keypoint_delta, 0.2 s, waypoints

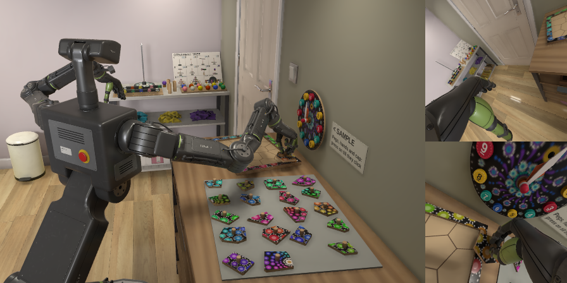R 306 666 1428, -1 100 -1, 100 1 4, 6, tips 15 37 124, 24 56 125, 6 59 125, -10 41 59, -21 41 53. L -449 514 1650, 0 100 0, -49 0 -87, 96, tips 15 12 123, 21 -106 124, 4 -106 125, -13 -107 122, -28 -104 102. Base. Camera 748, 0 40 92, 100 0 0

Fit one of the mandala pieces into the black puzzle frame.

R498503547507501502495500500t500503499i499500500m500497499r499500501l500500501 L499500500501500500501500500
